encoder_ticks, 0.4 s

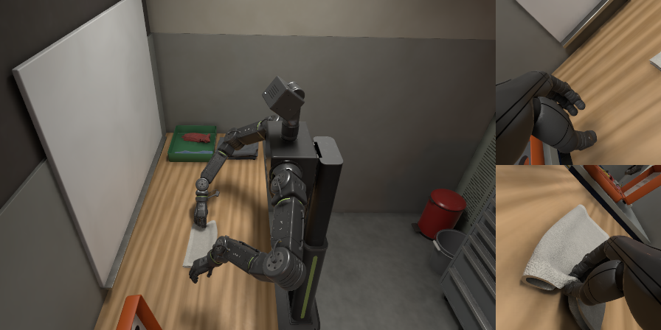R joints 49 39 -94 80 119 -32 -84, 416 -88 19, 0 17 -99, 0 99 17, 2, tips 15 33 105, 18 48 106, 7 46 106, -11 39 102, -24 41 91. L joints 46 85 -86 132 17 -48 78, 378 309 163, -1 0 -100, -100 -1 1, 30, tips 13 -18 104, 17 -61 105, 3 -61 105, -11 -61 102, -23 -62 92. Torso joints 860. Base. Camera 240 1085 1254, -2 -81 -59, -100 1 2
2603,2495,978,2962,3407,1689,1087,2,15,33,105,18,48,106,7,46,106,-11,39,102,-24,41,91,2568,3016,1069,3550,2245,1497,2940,30,13,-18,104,17,-61,105,3,-61,105,-11,-61,102,-23,-62,92,860,0,0,2048

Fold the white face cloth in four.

2582,2559,1034,3000,3452,1643,1030,0,19,71,79,16,23,93,4,34,99,-11,39,102,-23,41,91,2568,3016,1069,3550,2244,1497,2940,31,13,-18,104,17,-61,105,3,-61,105,-11,-61,102,-23,-62,92,860,0,0,2048
